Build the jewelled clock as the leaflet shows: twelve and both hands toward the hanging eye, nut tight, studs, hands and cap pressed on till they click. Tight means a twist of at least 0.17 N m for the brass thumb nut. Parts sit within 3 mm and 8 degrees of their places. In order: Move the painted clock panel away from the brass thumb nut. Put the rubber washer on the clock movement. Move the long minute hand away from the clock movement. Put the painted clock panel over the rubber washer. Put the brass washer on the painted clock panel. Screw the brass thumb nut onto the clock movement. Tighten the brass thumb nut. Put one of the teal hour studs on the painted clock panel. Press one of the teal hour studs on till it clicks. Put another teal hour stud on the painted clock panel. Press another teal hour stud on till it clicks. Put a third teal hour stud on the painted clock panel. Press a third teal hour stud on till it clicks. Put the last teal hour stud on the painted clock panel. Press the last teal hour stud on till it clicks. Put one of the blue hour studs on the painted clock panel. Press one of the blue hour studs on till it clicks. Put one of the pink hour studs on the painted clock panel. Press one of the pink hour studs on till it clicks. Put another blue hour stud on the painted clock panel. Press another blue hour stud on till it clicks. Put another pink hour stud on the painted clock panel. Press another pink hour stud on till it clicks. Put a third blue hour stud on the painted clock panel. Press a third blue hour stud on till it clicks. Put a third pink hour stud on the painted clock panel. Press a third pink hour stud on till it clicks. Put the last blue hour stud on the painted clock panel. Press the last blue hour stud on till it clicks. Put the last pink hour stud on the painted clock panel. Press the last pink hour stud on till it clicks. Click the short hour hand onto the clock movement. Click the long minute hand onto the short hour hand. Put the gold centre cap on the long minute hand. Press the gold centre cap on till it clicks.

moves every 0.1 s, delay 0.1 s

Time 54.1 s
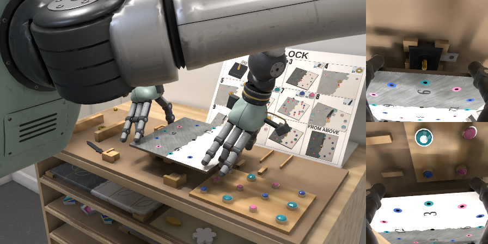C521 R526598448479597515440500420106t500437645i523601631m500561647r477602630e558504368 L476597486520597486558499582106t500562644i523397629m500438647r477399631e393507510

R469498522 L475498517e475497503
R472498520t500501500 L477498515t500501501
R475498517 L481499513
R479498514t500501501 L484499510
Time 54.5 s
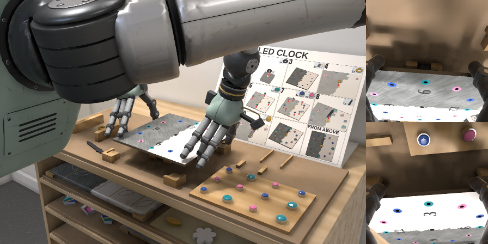C521 R515598455479597515440500420106t500437644i523601631m500561647r477602630e556504378 L466598493520597486558499581106t500563645i523397629m500439647r477399631e381506511

R485501509m500497500 L491502505
R491504505 L497505501
R496503503 L501503498
R497500502t500502501m500498501 L502500497m500500499
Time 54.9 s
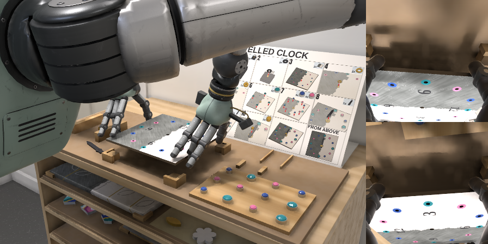C521 R512600458479597515440500420106t500437645i523601631m500560646r477602630e555506382 L462599496520597486558500581106t500563645i523397629m500439647r477399631e378507511

hold
R496498501m500498501 Lt500499500
hold
R496501501500499500500 L502502497m500499500
R497504501 L502506496499501499500
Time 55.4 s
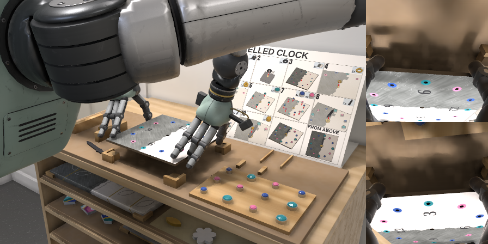C521 R512601457479597515440500420106t500437645i523601631m500561647r477602630e555506382 L462600495520597486558500582106t500563645i523397629m500439646r477399631e378507511

R497506501t500502500 L502507496
R496505501 L502506497
R496505501 L502505497
R497505502 L502505497
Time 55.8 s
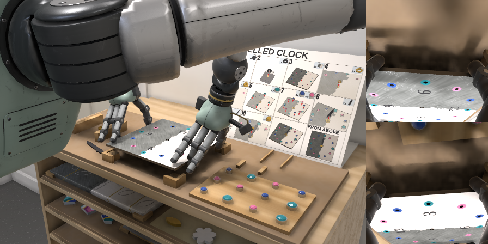C521 R512604457479597514440499420106t500437645i523601631m500561647r477602630e555507382 L462603495520597486558500581106t500562645i523397629m500439646r477399631e378509512

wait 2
Rm500498500
hold
R497499501t500499500m500500501 L502499497t500502499m500498500
R497501501m500501501 L502501497t500503499
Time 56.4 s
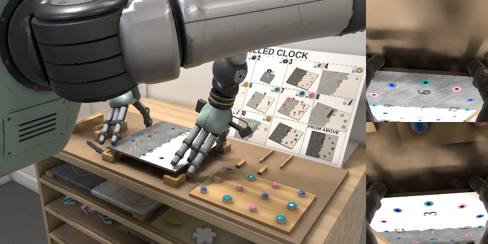C521 R512605457480597515440499420106t500438645i523601631m500561647r477602630e555508383 L462605495521597486558500581106t500563645i523397629m500439646r477399631e378510512

R497503501t500498500 L502504497m500497501
R497504501 L502505497500500499500
R497504502500499500500 L502505497m500497500
R496504502m500501499 L502504497t500503500m500497499
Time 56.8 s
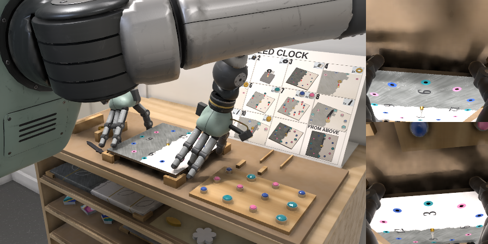C521 R512608457480597514440499420107t500436645i523601631m500561648r477602630e555509384 L462607495521597486558500582108t500563645i523397629m500438648r477399631e378512512

R496503501t500499500m500502499 L502504497
R497501501t500499500
R498499501t500499500m500503499 Lm500497499
R500499500 L500499499
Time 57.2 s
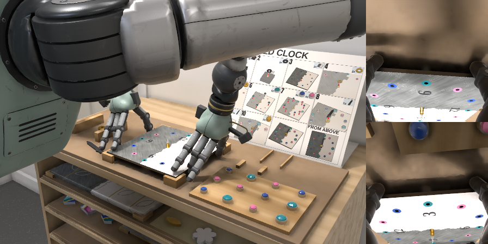C521 R512609457480597514440499420108t500436645i523601631m500562647r477602630e555510384 L462609495521597486558500582111t500565645i523397629m500437647r477399631e379512512

R501499498 L498499501
R503499496t500499500m500502499 L496499502m500498499
R504499495m500501500 L495499503t500501500m500500499
R503499497 L496499502t500499500m500501500
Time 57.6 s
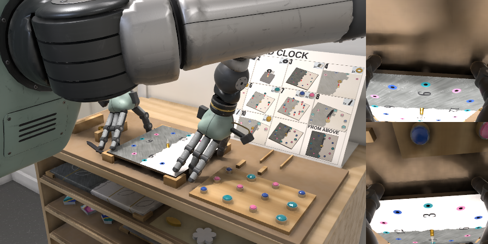C521 R513609456479597514441499420111t500435645i523601631m500564646r477602630e556510382 L461609496521597485558499581113t500566645i523397629m500435646r477399631e377513512

Rm500499501 Lm500502500
R500499499t500501500
Rm500499500
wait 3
L500499498
hold
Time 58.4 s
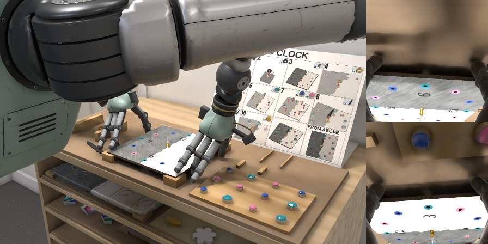C521 R514609456479597514441499420110t500435645i523601631m500563646r477602630e556510382 L461609497521597485558499581111t500565645i523397629m500437646r477399631e377513512

hold
hold
R500488500t500503500m500496500e498491502 L497491501t500497500m500505500r500498498
R500479502500501500500t500506500m500493500 L494484503500500501500t500493500m500508500
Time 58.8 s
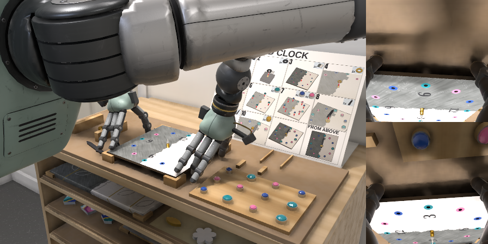C521 R514608456479597514441499420109t500436645i523601631m500563646r477602630e556510382 L461608496521597485558500581110t500565645i523397629m500437646r477399631e377513512

R500481505499506499500t500509500m500490500 L489486507501500502500t500491500m500511500e495488499
R501489509498512499500t500510500m500489500 L485492509502500503500t500490500m500511500
R502495514498515499500t500508500m500489500 L484494511502500503500t500492500m500511500
R503499516498516499500t500507500m500489497 L484495511502500503500t500493500m500511496
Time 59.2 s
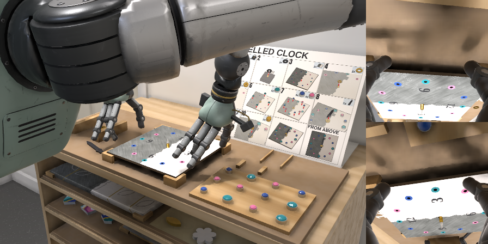C521 R515601461483597515429498430086t500446645i523601631m500549646r477602630e554506385 L455603500518598487558500581086t500555645i523397629m500451646r477400632e373508511

R503500516498516498500t500506500m500489492 L483495511502500503500t500493500m500512491
R502498516498517498500t500507500m500489488 L483494511503500503500t500492500m500511487
R502498515497517499500t500508497m500490488 L484494510503500503500t500491497m500510489
R503499515497517499500t500509493m500490492 L484494510502500503500t500491493m500509493
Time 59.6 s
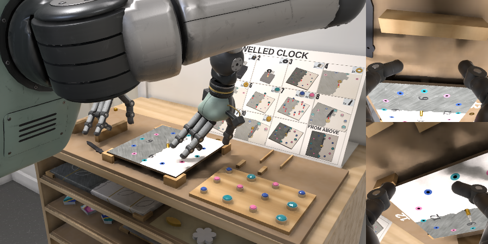C521 R516601468489598515414498450063t500453645i523601631m500534635r477602630e551506392 L448601505514599491558500581062t500547644i523397629m500467633r477400632e368506511

R503500515498516498500t500509490m500490496 L484494511502500503500t500491490m500509497
R503500516498516498500t500509488m500490499 L485494511502500503500t500491487m500503499
R503499516498517498500t500509489m500490499e488498521 L484494510502500503500t500491490m500504500
R503499516497516498500t500509494m500495500 L484494510503500503500t500491494
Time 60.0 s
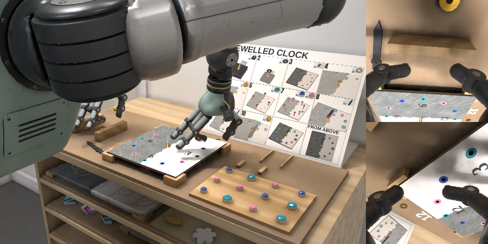C521 R518602475495599513404499473039t500466632i523601631m500522631r477602630e547507400 L441599510509599493558500581042t500534631i523397629m500474631r477400632e365504510

R503498516497516499500t500507497m500495500 L483494510503500503500t500493498
R503499515498516500500t500506500 L484494510502500503500t500498502
R503499515498517501500t500506501 L484494510502500503500t500499501i500501501m500509496r500499499e495494498
R503499515497517501500t500507501 L485494510502500503500t500497500i500500499m500501500r500496497
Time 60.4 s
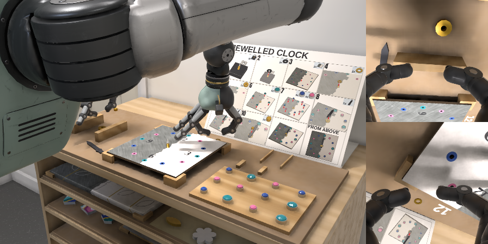C521 R519602483498600510400498498026t500474629i523601631m500518631r477602630e542507408 L433596515505600497558500581033t500529630i523397629m500478630r477400632e361502509

R503499515497516500500e483500521 L485494510502500503500m500498501
R503499516498516500500t500505500e481495521 L484494510503500503500r500497498e496493498
R504499516498516500500t500502500e481498520 L484494510503499503500i500498498e497488497
R504499515498516501500t500503498i500500499m500493497r500499500 L486494509502500503500i500498498e498489497
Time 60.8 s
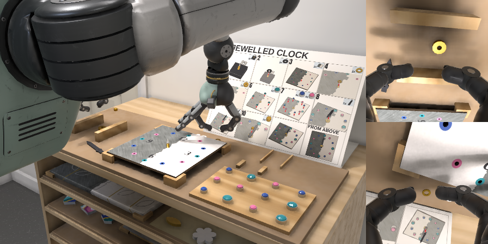C521 R520602490500600506403498523021t500479630i523601631m500517631r477602630e534506416 L426594520501600500558499582032t500526629i523401632m500477631r477397629e358499508

R504499515497516501500t500501499i500501499m500499500r500501499 L492496505
R504499515497516500500t500502499m500498499r500501499e476505522
R503501514498517500500t500501500i500504496m500503501e475502521 Li500498498
R503503512498516500500r500503497e474504520
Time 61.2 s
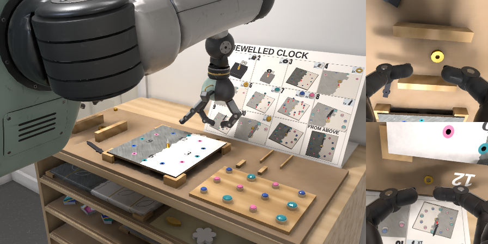C521 R522602497500600501412499547016t500481629i523600632m500515630r477600631e525508425 L424593522500600501558500581032t500526629i523402634m500476631r477398630e357498507

R503509508499510500500e481512515 Li500495496
R502516504i500502498
R501512500500501500500r500504497 Li500494494
Li500497497
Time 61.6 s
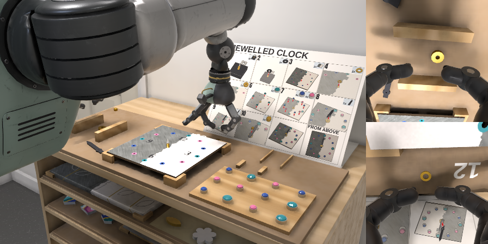C521 R523607500499600500416500555018t500481629i523599633m500516630r477601631e520512429 L424593522499600501558500581032t500526629i523399631m500476631r477398630e357498507

R500499498r500502498 Li500497497
Ri500502498
hold
hold
Ri500505495
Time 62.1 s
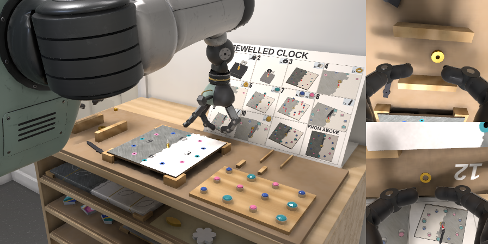C521 R523607500499600500416500555018t500481629i523597634m500516630r477603629e520512429 L424593522499600501558500581032t500526629i523400631m500476631r477398630e357498507

R501499497
hold
R500499497
hold
hold
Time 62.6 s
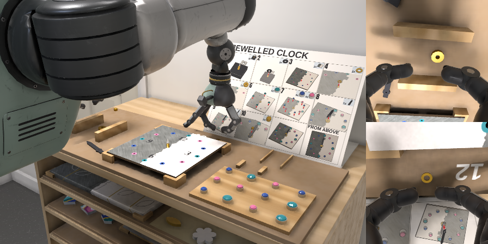C521 R523607500500600500416500555018t500481629i523598633m500516630r477603629e521512428 L424593522499600501558500581032t500526629i523400631m500476631r477398630e357498507

R500505498
R499511498
R499513498
R499512498
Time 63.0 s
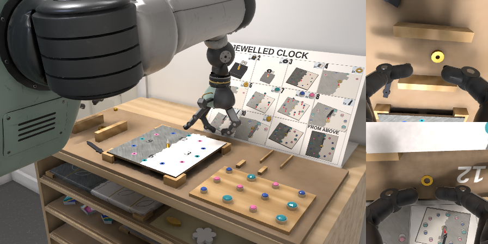C521 R523610500499600500416500555018t500481629i523598633m500516630r477603629e520515429 L424593522499600501558500581032t500526629i523400631m500476631r477398630e357498507

R500510498
R500508498
R500505498
hold
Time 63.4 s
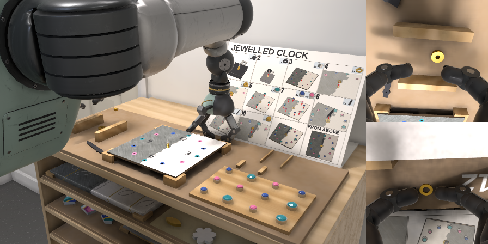C521 R523614500499600500416500555018t500481628i523599633m500517630r477603629e520517429 L424593522499600501558500581032t500526629i523400631m500476631r477398630e357498507

R500501498i500505496
Rt500500501i500505495
Rt500501501i500504496m500499501
Rt500505501m500496501
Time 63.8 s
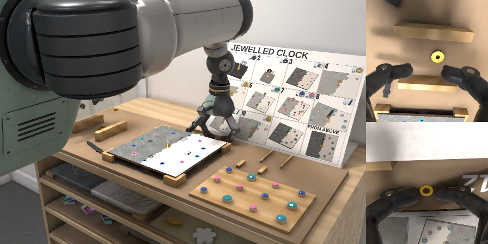C521 R523614500499600500416499555018t500481628i523600631m500517630r477603629e520517429 L424593522499600501558500581032t500526629i523400631m500476631r477398630e357498507

Ri500503498m500495500
Rm500495500
Rt500504500m500495500
Rm500495500
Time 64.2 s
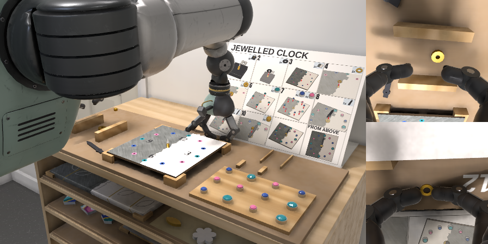C521 R523614500500600500417500555009t500485629i523602630m500512631r477603629e520517429 L424593522499600501558500581032t500526629i523400631m500476631r477398630e357498507

Rt500499500m500499500
R499502498500499500500t500501499i500498502m500496498r500498502
R499501498t500502498i500494505m500495497r500494505
R500498498
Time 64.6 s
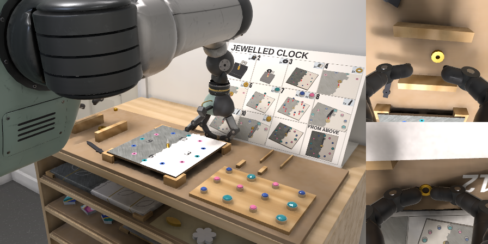C521 R523614500500600500416500554009t500485629i523601631m500511630r477601631e519517429 L424593522499600501558500581032t500526629i523400631m500476631r477398630e357498507

R500493498t500503499i500494505r500494505
R500486497t500504498i500494505r500494505
R499480497i500494505r500494505
R494474494
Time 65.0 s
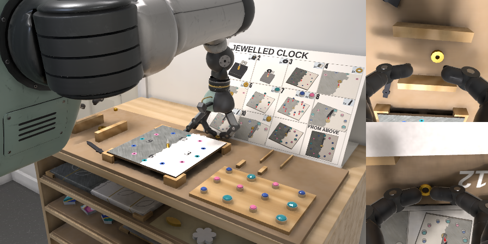C521 R523609500500600500416500554009t500485629i523594637m500511631r477594637e521514428 L424593522499600501558500581032t500526629i523400631m500476631r477398630e357498507

R485473489e509481492
R472480480e512477488
R459490472500499500500e513482487
R453496467e512489488
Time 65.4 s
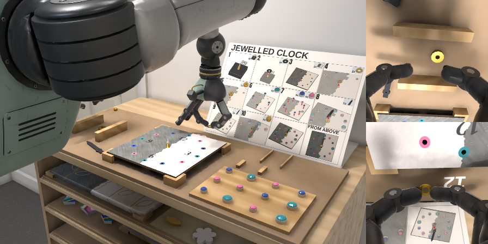C521 R511601492500600500416500554009t500485629i523591639m500511631r477591638e527505423 L424594522499600501558500581032t500526629i523400631m500476631r477398630e357498507

R454497468500498501500e505488493
R458497472e500489497
R462497475499499501500
R471498480
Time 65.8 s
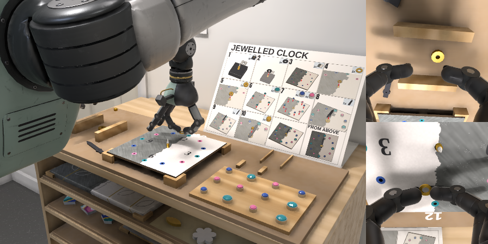C521 R493600480500600500415500552009t500485629i523591639m500511631r477591639e529500420 L424593522499600501558500581032t500526629i523400631m500476631r477398630e357498507

R480499485
R489499491
R497499496
hold
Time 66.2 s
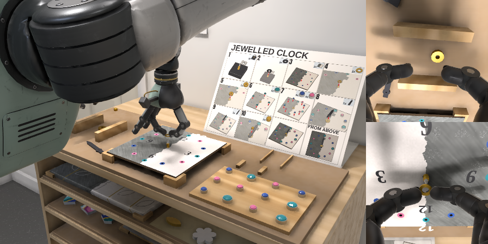C521 R487600476500600500415500552009t500485629i523591639m500511631r477591639e529500420 L424593522499600501558500581032t500526629i523400631m500476631r477398630e357498507

hold
R500499499500499500500
R500500499
R500504499
R500508499
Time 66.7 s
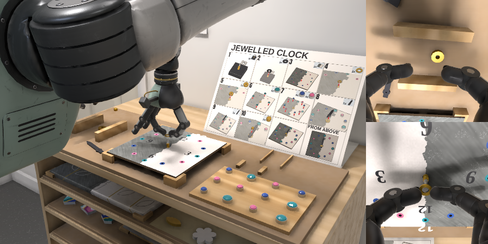C521 R487600476500600500414500551009t500485629i523591639m500511631r477591639e528500420 L424593522499600501558500581032t500526629i523400631m500476631r477398630e357498507

R500509499
R500509499
R501508498503500503500
R501507498505500507500
